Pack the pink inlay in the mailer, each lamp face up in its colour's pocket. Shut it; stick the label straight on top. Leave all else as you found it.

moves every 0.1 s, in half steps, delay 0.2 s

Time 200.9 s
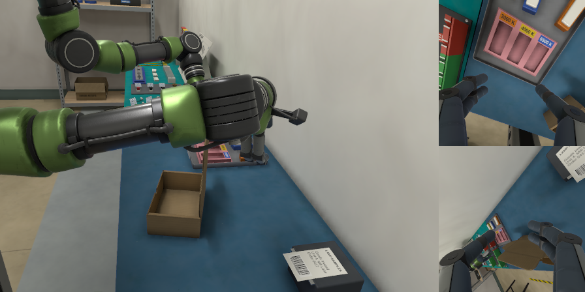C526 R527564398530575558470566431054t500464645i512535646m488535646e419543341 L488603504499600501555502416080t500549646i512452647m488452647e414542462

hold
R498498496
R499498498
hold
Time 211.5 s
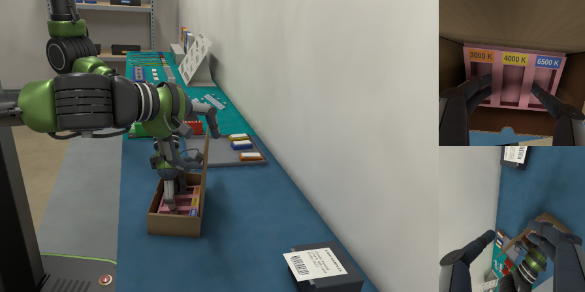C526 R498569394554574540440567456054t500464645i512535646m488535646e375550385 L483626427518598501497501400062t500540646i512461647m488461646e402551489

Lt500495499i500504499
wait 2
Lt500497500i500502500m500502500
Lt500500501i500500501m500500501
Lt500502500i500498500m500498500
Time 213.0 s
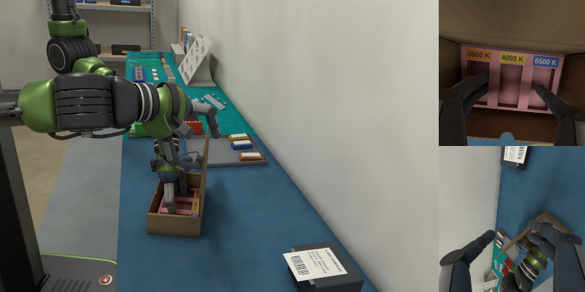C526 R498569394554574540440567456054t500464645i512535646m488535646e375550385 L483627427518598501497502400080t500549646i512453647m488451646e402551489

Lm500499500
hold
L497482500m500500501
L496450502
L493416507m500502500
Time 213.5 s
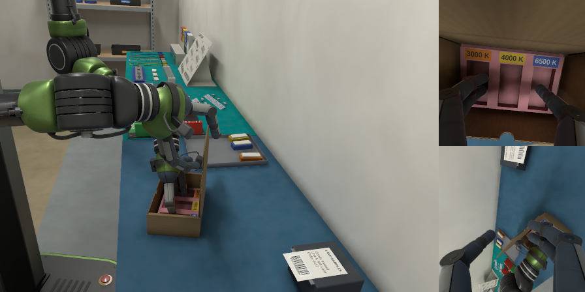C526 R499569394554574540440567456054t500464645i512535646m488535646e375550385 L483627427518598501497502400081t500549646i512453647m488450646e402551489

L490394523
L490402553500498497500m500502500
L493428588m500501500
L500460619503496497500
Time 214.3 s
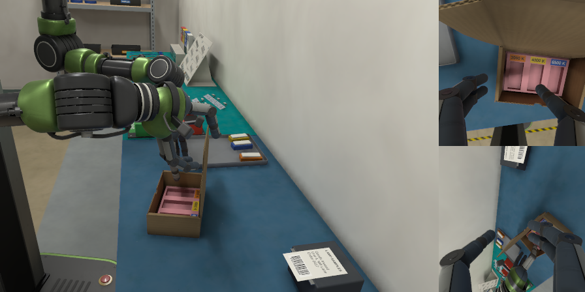C526 R498569394554574540440567456054t500464645i512535646m488535646e375550385 L483608449520598501500502400080t500549646i512452647m488452647e390551494

L541506635506494500500
L555510629506494503500
L570512621506492503500
L588514608507492504500
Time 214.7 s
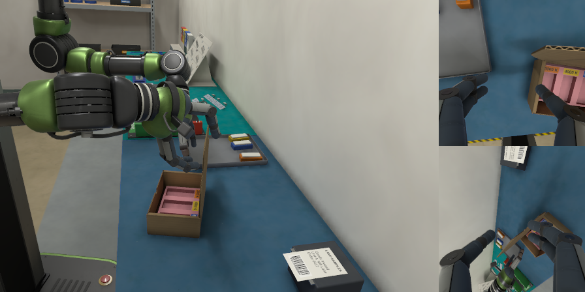C526 R498569394554574540440567456054t500464645i512535646m488535646e375550385 L489609471520598503503503400080t500549646i512452647m488452647e391551491

L604514590509490505500
L619514571510490507500
L630516554509488508500
L636516541509488508500
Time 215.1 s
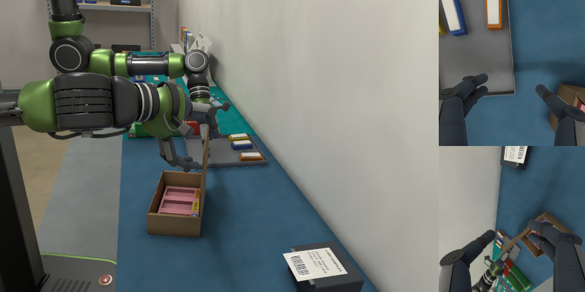C526 R498569394554574540440567456054t500464645i512535646m488535646e375550385 L501612485517598507507506400080t500549646i512452647m488452647e402551491

L639516529509488508500
L631514523510488507500
L618512516509490505500
L588508510507492504500
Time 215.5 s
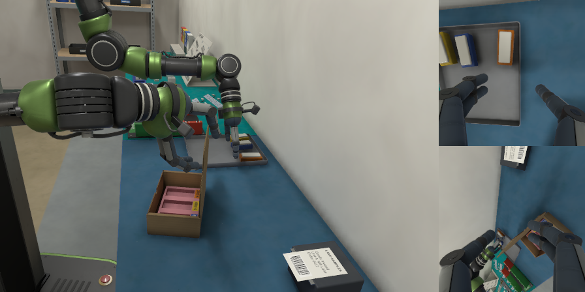C526 R499569394554574540440567456054t500464645i512535646m488535646e375550385 L525615492511598513513512402080t500549646i512452647m488452647e432546494

L553504505
L523500502
hold
hold
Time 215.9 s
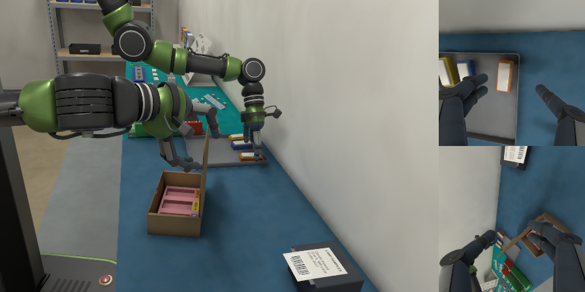C526 R499569394554574540440567456054t500464645i512535646m488535646e375550385 L537616493508598517516515403080t500549646i512452647m488452647e445539494

hold
hold
Lt500490500i500493499m500493499
Lt500493501
Lt500491500
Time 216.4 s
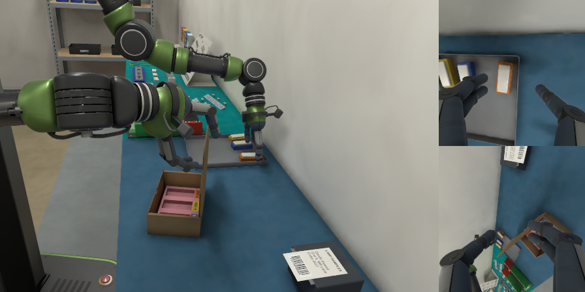C526 R498569394554574540440567456054t500464645i512535646m488535646e375550385 L537616493509598517516515403080t500549646i512452647m488452647e445539494

Lt500492500i500496500m500496500
Lt500492500
Lt500493500
Lt500494500i500498500m500498500
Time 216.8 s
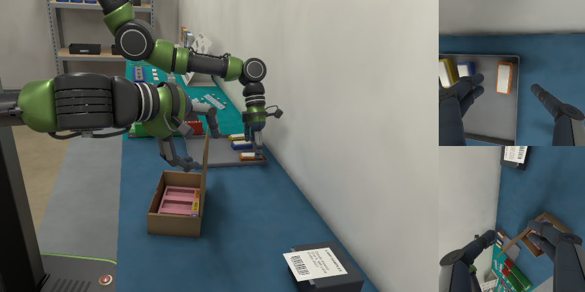C526 R498569394554574540440567456054t500464645i512535646m488535646e375550385 L537616493509598517516515403076t500538646i512445646m488445646e445539494

Lt500494500
Lt500494500i500498500m500498500
Lt500494500
Lt500494500i500498500
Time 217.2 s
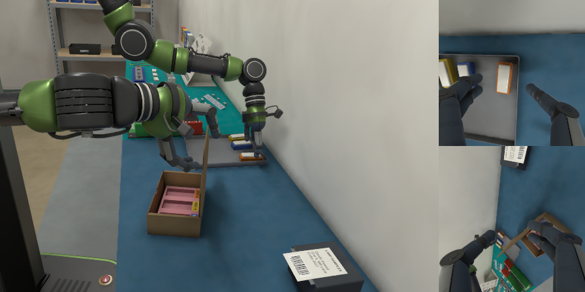C526 R498569394554574540440567456054t500464645i512535646m488535646e375550385 L537616493509598517516515403071t500532646i512444646m488443646e445539494

Lt500494500
Lt500494500
Lt500494499m500499500
Lt500494499
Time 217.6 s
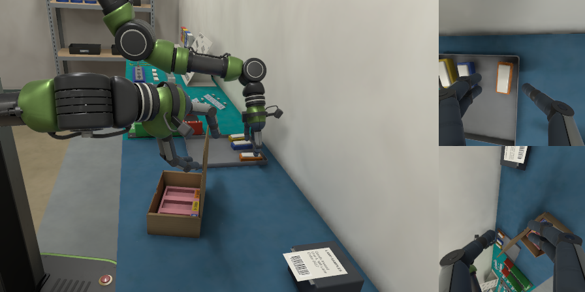C526 R498569394554574540440567456054t500464645i512535646m488535646e375550385 L537616493509598517516515403065t500524646i512442646m488442646e445539494

L499502499t500494499
L499508499t500494499
L499512499t500494499
L499514499t500494499
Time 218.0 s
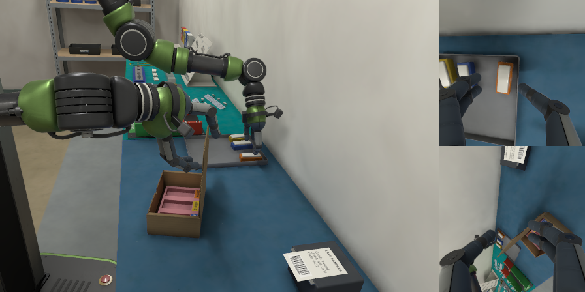C526 R498569394554574540440567456054t500464645i512535646m488535646e375550385 L537617493509598517516515403058t500517645i512442646m488441646e445539494

L500512500499500501500t500494499
L500512500t500494499
L500510500t500494499
L499512499t500494498
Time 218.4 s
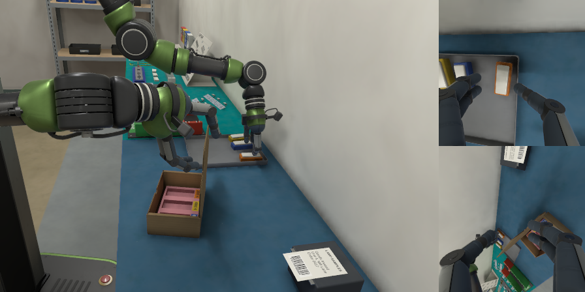C526 R498569394554574540440567456054t500464645i512535646m488535646e375550385 L537619493509598517516515403052t500511644i512442646m488441646e446539494

L499518499t500495498
L497528500t500496499
L497530500
L496528502
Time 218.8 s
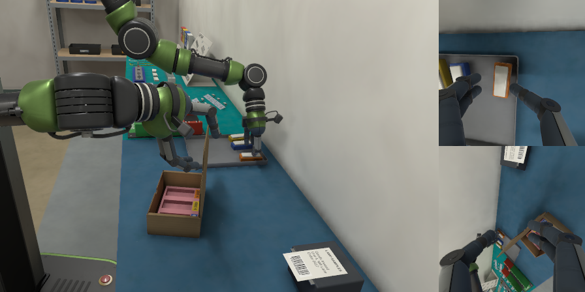C526 R498569394554574540440567456054t500464645i512535646m488535646e375550385 L537621493508598516516515402045t500503642i512442646m488441646e448538495

L498518511
L495508523
L494502533
L492500536
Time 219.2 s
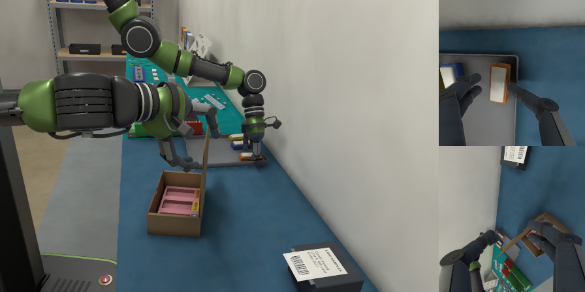C526 R499569394554574540440567456054t500464645i512535646m488535646e375550385 L537626494508598516516515402043t500502642i512442646m488441646e449537495

hold
L493500510
L487508496
L480516490
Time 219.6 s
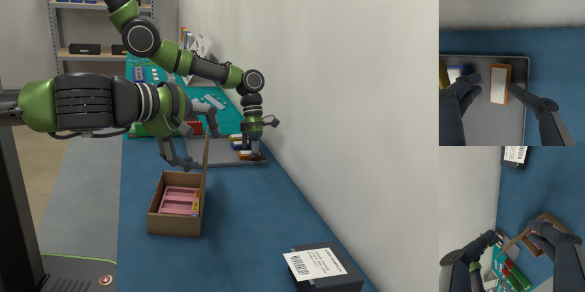C526 R498569394554574540440567456054t500464645i512535646m488535646e375550385 L536626498508598516516515402043t500502642i512442646m488441646e449537497

L480516490
hold
hold
hold
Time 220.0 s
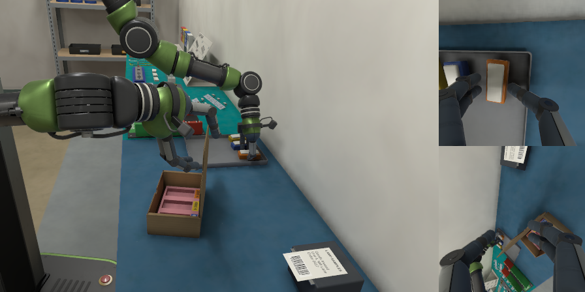C526 R498569394554574540440567456054t500464645i512535646m488535646e375550385 L534628498508598516516515402043t500502642i512442646m488441646e447538496

hold
Lt500492495i500507501m500507501
hold
Lt500492495i500507501m500507501
Lt500492495i500505500m500505500
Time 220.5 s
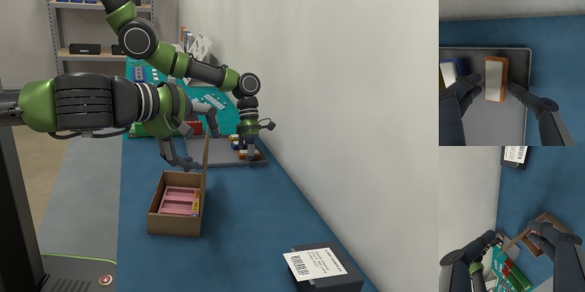C526 R499569394554574540440567456054t500464645i512535646m488535646e375550385 L534629497508598516516515402037t500498640i512444647m488444647e447538496

Lt500492494i500506500m500505500
Lt500492494i500507500m500507500
Lt500492494
Lt500493494
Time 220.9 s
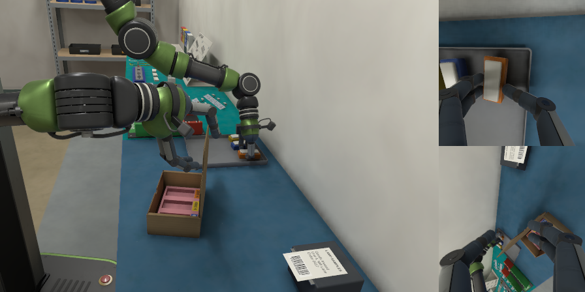C526 R498569394554574540440567456054t500464645i512535646m488535646e375550385 L534629497508598516516515402029t500493637i512447647m488447647e447538496

Lt500493494
hold
hold
L490470496
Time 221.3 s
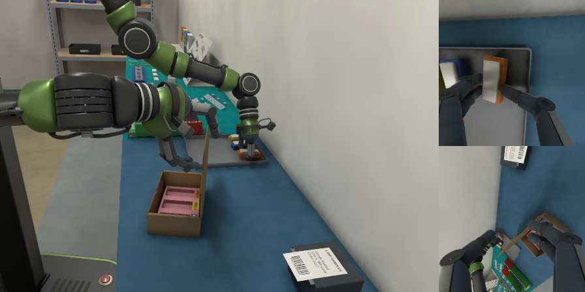C526 R498569394554574540440567456054t500464645i512535646m488535646e375550385 L534629497508598516516515402027t500491634i512446647m488446647e447538496

L476444491501502499500
L442430477501504499500
L409436463503506497500
L382452451503508497500
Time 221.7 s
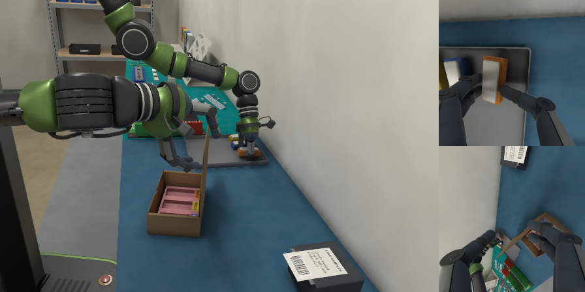C526 R499569394554574540440567456054t500464645i512535646m488535646e375550385 L532624497508598516516515402027t500490633i512446647m488446647e440542495

L370466443503508497500
L367476438503508497500
L368480431501508499500
L373482422501510499500
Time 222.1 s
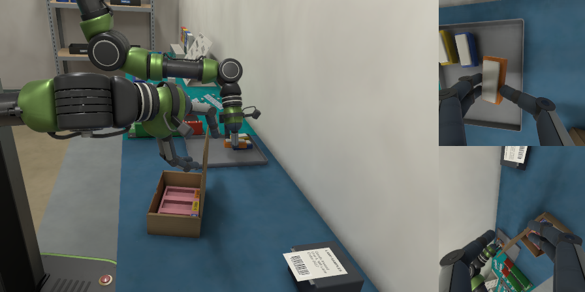C526 R498569394554574540440567456054t500464645i512535646m488535646e375550385 L515616490511598517512516402027t500490633i512446647m488446647e418549492

L379484413503510500500
L390484404504508498500
L398484396503508500500
L410484385504508501500
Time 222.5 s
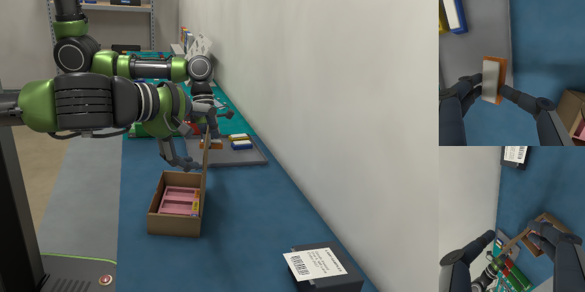C526 R498569394554574540440567456054t500464645i512535646m488535646e375550385 L496614477513597518508517402027t500490633i512446647m488446647e399551491

L421486376504508501500
L432488370506508503500
L445492365504506504500
L463496366504506504500
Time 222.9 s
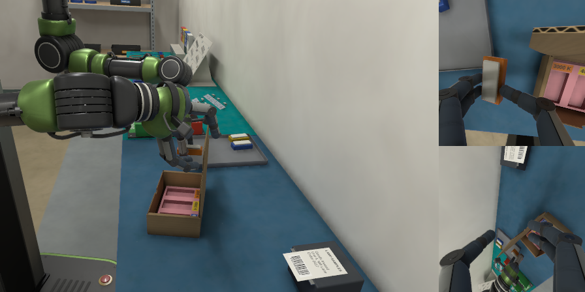C526 R498569394554574540440567456054t500464645i512535646m488535646e375550385 L483612462514597520504520402027t500490633i512446647m488446647e392551493

L484500372503506506500
L510506400
L528508434502502504500
L528508469
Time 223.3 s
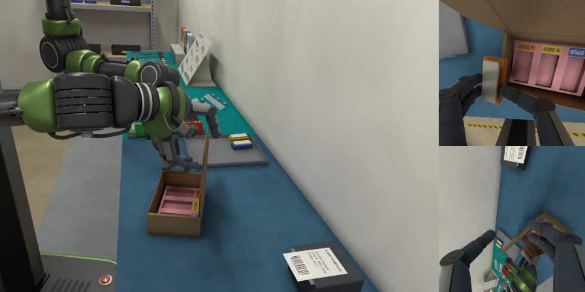C526 R498569394554574540440567456054t500464645i512535646m488535646e375550385 L477611439512596523500523403027t500490633i512446647m488446647e400551490

L518502486500500500500
L506500497
hold
hold
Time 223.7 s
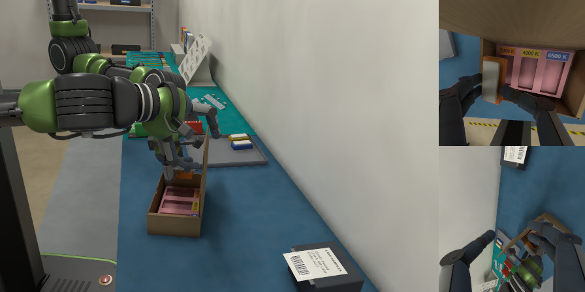C526 R499569394554574540440567456054t500464645i512535646m488535646e375550385 L481612433511596524499524403027t500490633i512446647m488446647e404551487

hold
L502524504507498498500
L505550507511496497500
L505570507
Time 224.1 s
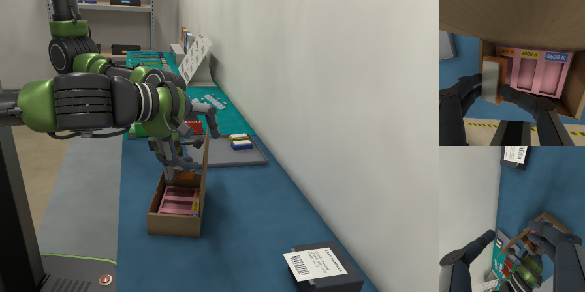C526 R498569394554574540440567456054t500464645i512535646m488535646e375550385 L481612433511596524499524403027t500490633i512446647m488446647e404551487

L502576504507498498500
L500564503
L499548501
L499528501
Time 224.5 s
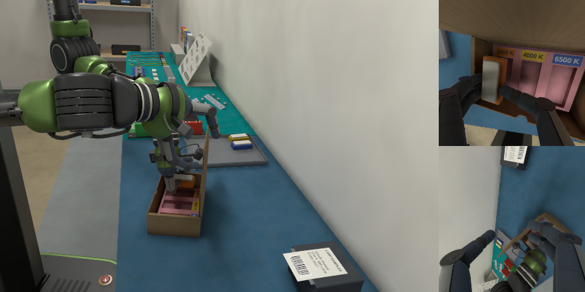C526 R498569394554574540440567456054t500464645i512535646m488535646e375550385 L481623434512595529501529404027t500490633i512446647m488446647e406551485

L497514500
hold
hold
hold
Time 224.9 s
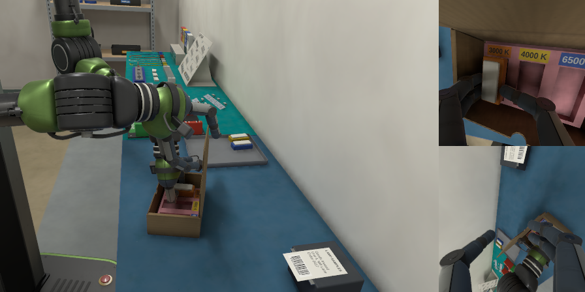C526 R498569394554574540440567456054t500464645i512535646m488535646e375550385 L481628434512595529501529404027t500490633i512446647m488446647e407551485

Lt500503503i500496500m500496500
Lt500506504i500495499m500495499
Lt500507505i500494499m500494499
Lt500507504
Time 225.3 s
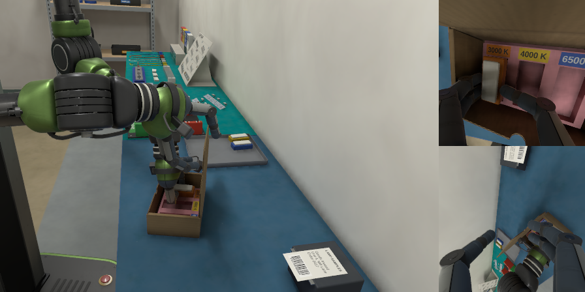C526 R498569394554574540440567456054t500464645i512535646m488535646e375550385 L481628434512595529501529404032t500492635i512444647m488443647e407551485

Li500499500m500498500
Li500500501m500499501
Lt500503501i500501501m500501501
Lt500501500i500503501m500502501
Lt500498499m500503500
Lt500496499i500501500m500501500
Lt500495499
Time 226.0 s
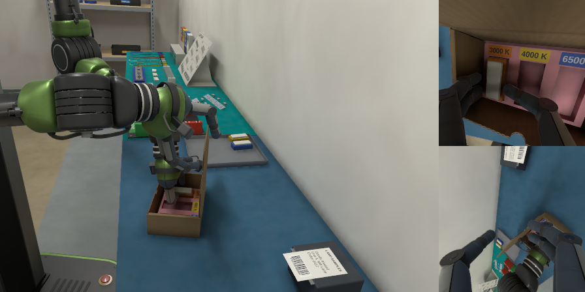C526 R499569394554574540440567456054t500464645i512535646m488535646e375550385 L481628434512595529501529404034t500495636i512444647m488443647e407551485

L499500501t500495499m500499500
Lt500498499
Lt500501499
Lt500503500i500499500
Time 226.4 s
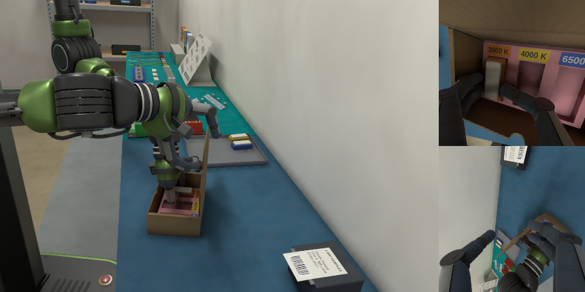C526 R498569394554574540440567456054t500464645i512535646m488535646e375550385 L481628434512595529501529404029t500490635i512444647m488443647e407551485

L499488501t500518511i500505500m500504500
L497456500t500518511i500511500m500510500
L495420506
L492396520497498497500i500511500m500510500
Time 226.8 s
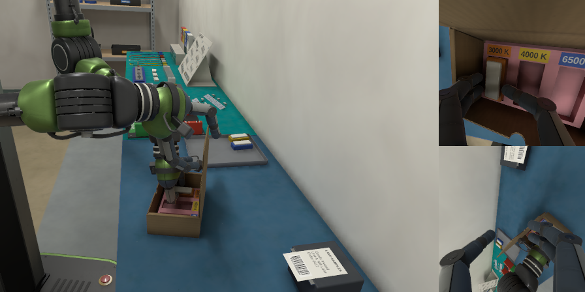C526 R498569394554574540440567456054t500464645i512535646m488535646e375550385 L481626434512595529501529404035t500499641i512447647m488447647e407551485

L494394546494496497500i500511499m500511499
L498422585488492495500i500511499m500511499
L507456620485490492500i500512500m500511500
L518484641483488492500t500509500i500505500m500506500
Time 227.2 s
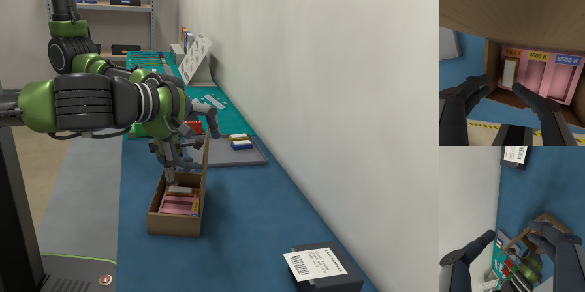C526 R498569394554574540440567456054t500464645i512535646m488535646e375550385 L481611439513596527503526404032t500509645i512461646m488459646e401551489

L529498646483488492500t500519500i500506500m500508500
L542504644484488494500
L552508642486488495500t500513500
L561508637487488496500t500508500
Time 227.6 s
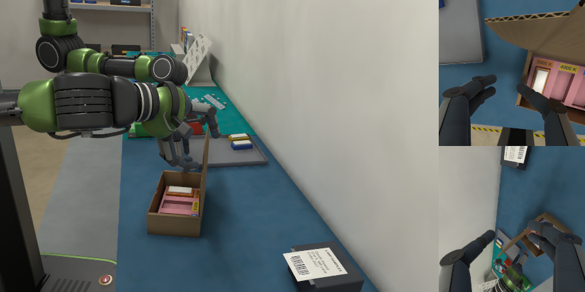C526 R498569394554574540441567456054t500464645i512535646m488535646e375550385 L485609461515597518510516402038t500523646i512468646m488468646e392551493

L570508634486488498500
L577506633486488498500
L579506630487488499500
L584506628487488499500
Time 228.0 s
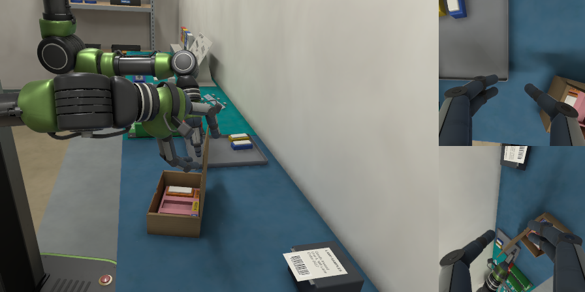C526 R498569394554574540440567456054t500464645i512535646m488535646e375550385 L494611479515598512515509402044t500530646i512469646m488470646e395551491

L586508625489488500500
L588510624487488502500
L589510622487488502500
L590512621487488502500
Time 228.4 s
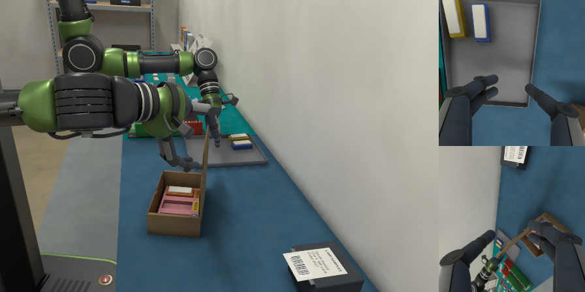C526 R498569394554574540440567456054t500464645i512535646m488535646e375550385 L509612501514599504523501403044t500531646i512469646m488470646e414550494

L587512618487488502500
L581510607489490500500
L565508589490490499500
L542504558
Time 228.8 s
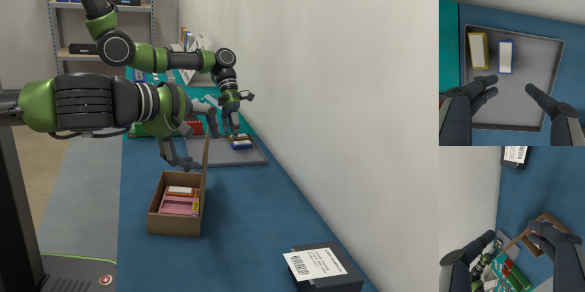C526 R499569394554574540440567456054t500464645i512535646m488535646e375550385 L521615517513599498528495404044t500531646i512469646m488470646e428546502

hold
hold
hold
hold
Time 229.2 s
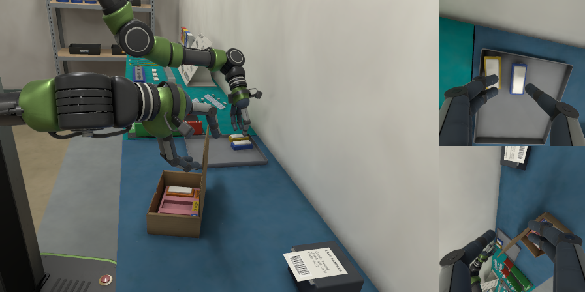C526 R499569394554574540440567456054t500464645i512535646m488535646e375550385 L529616527513599495531491405044t500531646i512469646m488470646e440540510

L499498499
hold
Lt500505500i500503500m500504500
Lt500510501i500503501m500503501
hold
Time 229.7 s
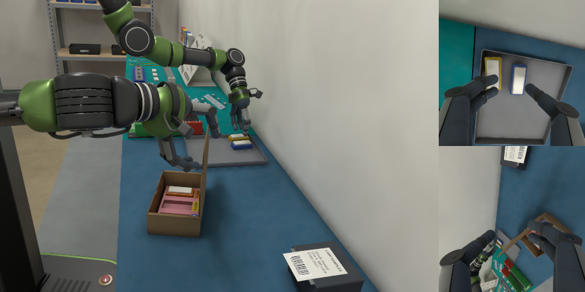C526 R498569394554574540440567456054t500464645i512535646m488535646e375550385 L529616527514599495531491405044t500531646i512469646m488470646e440540510

Lt500510501i500503501m500503501
Lt500510500i500503501m500503501
Lt500510500i500503501
Lt500510500i500503501m500503501
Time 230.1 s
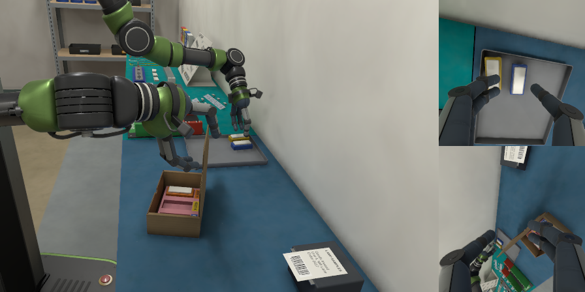C526 R498569394554574540440567456054t500464645i512535646m488535646e375550385 L529616527514599495531491405053t500544647i512473647m488474648e440540510

Lt500509499i500504500m500504500
Lt500507499i500505500m500505500
Li500505500m500505500
Li500505499m500505499
